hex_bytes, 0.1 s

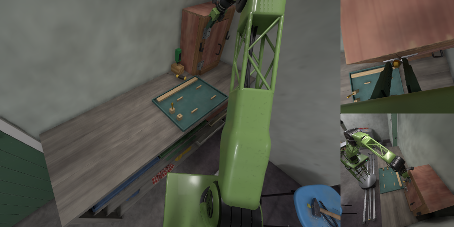R 275 376 1088, -30 88 37, 77 -1 64, 27. Base. Camera 785, 0 78 62, 100 0 0

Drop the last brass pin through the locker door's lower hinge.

7C480079B800800800BE6800800800
